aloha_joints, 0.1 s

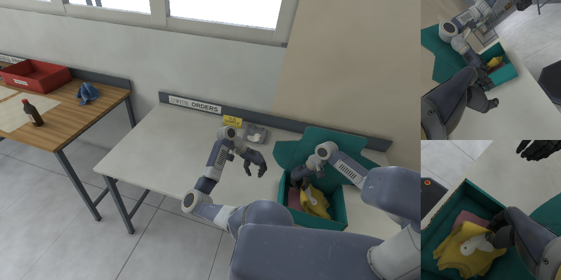R joints 0 79 -76 56 83 -86 -35, 511 46 100, -6 -39 -92, -1 92 -39, 1, tips 15 41 123, 21 56 125, 4 57 125, -13 53 122, -28 55 109. L joints 61 62 -54 81 101 -103 -63, 454 271 171, -3 -19 -98, -13 97 -18, 27, tips 15 -26 125, 21 -68 126, 4 -68 126, -12 -69 122, -28 -70 110. Torso joints 545. Base. Camera -215 272 923, 71 23 -66, 34 -94 4
[1.058, 1.075, -0.936, 1.405, 1.761, -1.801, -1.103, 0.29, 0.015, -0.026, 0.125, 0.021, -0.068, 0.126, 0.004, -0.068, 0.126, -0.012, -0.069, 0.122, -0.028, -0.070, 0.110, 0.003, 1.376, -1.322, 0.974, 1.457, -1.495, -0.617, 0.01, 0.015, 0.041, 0.123, 0.021, 0.056, 0.125, 0.004, 0.057, 0.125, -0.013, 0.053, 0.122, -0.028, 0.055, 0.109, 0.545, 0.000, 0.000, 0.000]

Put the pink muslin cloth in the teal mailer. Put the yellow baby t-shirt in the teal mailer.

[1.059, 1.075, -0.936, 1.405, 1.761, -1.801, -1.102, 0.29, 0.015, -0.026, 0.124, 0.021, -0.068, 0.126, 0.004, -0.068, 0.126, -0.012, -0.069, 0.122, -0.028, -0.070, 0.110, 0.017, 1.333, -1.308, 0.985, 1.451, -1.441, -0.636, 0.00, 0.016, 0.045, 0.121, 0.021, 0.053, 0.124, 0.004, 0.056, 0.124, -0.013, 0.054, 0.122, -0.028, 0.055, 0.109, 0.545, 0.000, 0.000, 0.000]
